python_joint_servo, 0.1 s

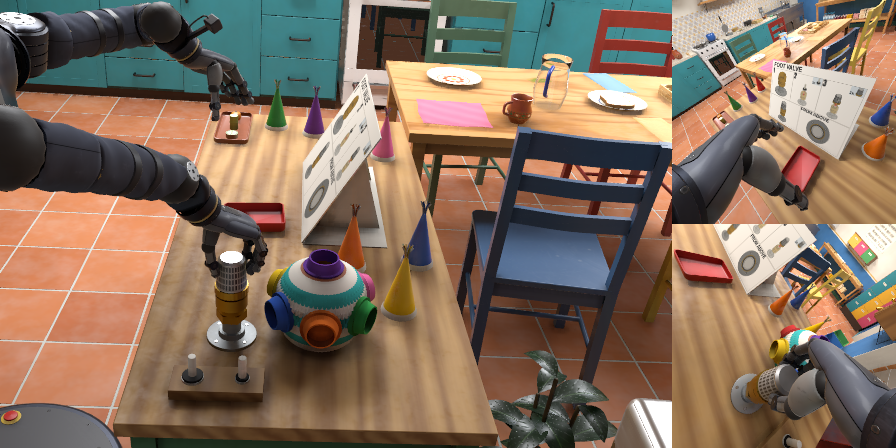R joints 108 30 -125 107 -114 33 -129, 532 -45 951, 0 -1 -100, 74 67 -1, 41, tips 17 19 124, 21 76 125, 4 75 125, -12 69 122, -28 71 109. L joints 80 66 -64 136 56 -115 129, 459 312 1099, 34 -14 -93, -38 -93 0, 96, tips 15 12 123, 21 -106 124, 4 -106 125, -13 -107 122, -28 -104 102. Torso joints 712. Base. Camera 742 -1024 1615, -3 87 -50, 99 8 7
right.servo_j([1.886, 0.520, -2.181, 1.871, -1.983, 0.568, -2.250])
right.gripper.move(0.041)
right.move_thumb(0.017, 0.019, 0.124)
right.move_index(0.021, 0.076, 0.125)
right.move_middle(0.004, 0.075, 0.125)
right.move_ring(-0.012, 0.069, 0.122)
right.move_little(-0.028, 0.071, 0.109)
left.servo_j([1.390, 1.156, -1.115, 2.366, 0.973, -2.010, 2.251])
left.gripper.move(0.096)
left.move_thumb(0.015, 0.012, 0.123)
left.move_index(0.021, -0.106, 0.124)
left.move_middle(0.004, -0.106, 0.125)
left.move_ring(-0.013, -0.107, 0.122)
left.move_little(-0.028, -0.104, 0.102)
torso.move(0.712)
base.move(0.000, 0.000, 0.000)

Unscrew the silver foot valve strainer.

right.servo_j([1.890, 0.531, -2.181, 1.872, -1.976, 0.558, -2.261])
right.gripper.move(0.026)
right.move_thumb(0.014, 0.040, 0.119)
right.move_index(0.021, 0.064, 0.123)
right.move_middle(0.004, 0.068, 0.124)
left.servo_j([1.391, 1.153, -1.115, 2.366, 0.973, -2.014, 2.252])
